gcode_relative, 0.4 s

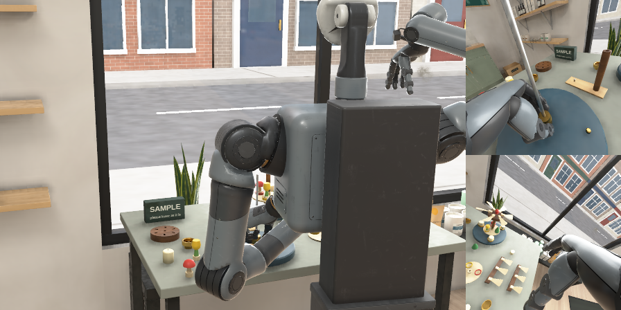R 492 -323 454, 0 0 -100, 100 0 0, 96, tips 17 -13 122, 29 106 123, 6 107 125, -18 107 121. L 430 112 47, 40 -12 -91, -28 -96 0, 25, tips 17 -22 123, 25 -63 124, 6 -63 125, -13 -40 66. Base. Camera -1096 447 670, 96 -17 -24, -17 -98 1

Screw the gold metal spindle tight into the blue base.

T2 G91 G1 X1.5 Y0.4 Z0.4 A0.3 B-0.4 C-35.5 S19.1
T2 M100 (thumb) 0.5 -7.5 -1.0
T2 M100 (index) -0.4 3.7 -0.8
T2 M100 (middle) 0.0 1.7 -0.8
